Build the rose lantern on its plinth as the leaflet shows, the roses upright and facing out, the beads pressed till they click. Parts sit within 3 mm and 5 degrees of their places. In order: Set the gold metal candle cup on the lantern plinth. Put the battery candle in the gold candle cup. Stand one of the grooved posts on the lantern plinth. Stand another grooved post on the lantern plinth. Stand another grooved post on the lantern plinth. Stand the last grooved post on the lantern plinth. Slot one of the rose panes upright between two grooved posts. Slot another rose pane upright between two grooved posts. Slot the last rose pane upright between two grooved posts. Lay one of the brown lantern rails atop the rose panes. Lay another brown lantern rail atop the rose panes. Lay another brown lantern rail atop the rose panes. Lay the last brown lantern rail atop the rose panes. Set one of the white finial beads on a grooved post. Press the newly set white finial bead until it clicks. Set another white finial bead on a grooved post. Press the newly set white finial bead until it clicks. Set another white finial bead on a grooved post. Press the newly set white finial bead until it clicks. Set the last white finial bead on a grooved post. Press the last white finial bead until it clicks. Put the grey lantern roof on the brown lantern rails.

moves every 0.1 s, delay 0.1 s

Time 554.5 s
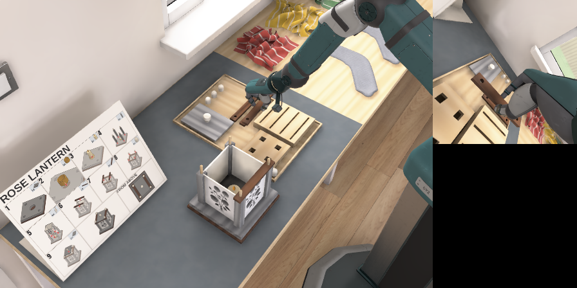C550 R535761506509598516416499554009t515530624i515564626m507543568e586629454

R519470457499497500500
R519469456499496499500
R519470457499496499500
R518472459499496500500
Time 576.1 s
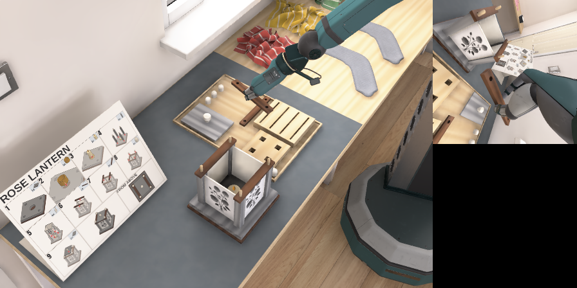C550 R526740492466584541425501434009t516529624i515563625m507544569e631637499

R496499446500492500500
R496499446500492500500
R496499447500492500500
R497501449500492500500
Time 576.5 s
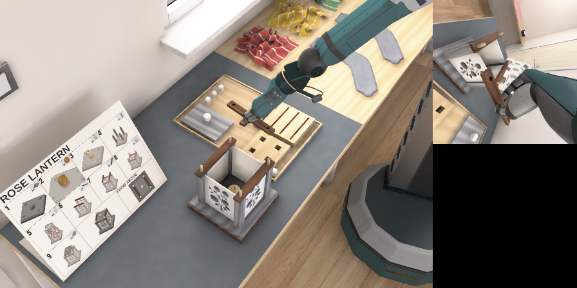C550 R524739471461584537433502426009t516529624i515563625m507544569e631641490

R497502455500493500500
R498504463500495500500
R499505474500496500500
R500507485
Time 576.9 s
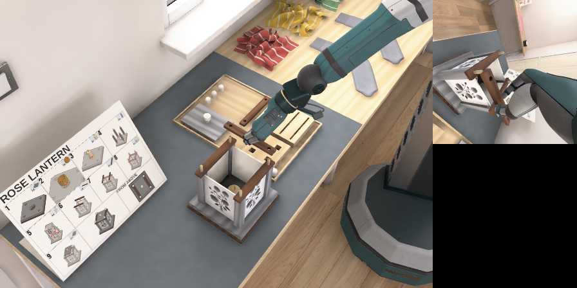C550 R523741455459584534439503421009t516529624i515563625m507544569e631646483

R500504492
R500502497
hold
hold
R500502500
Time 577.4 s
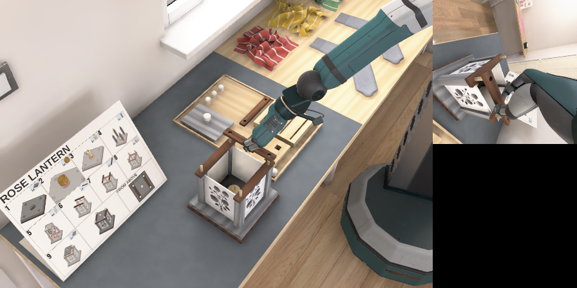C550 R523742453458584534440502420009t516529624i515563625m507544569e630647482

R500504500
R500506500
R500506500
R500506500
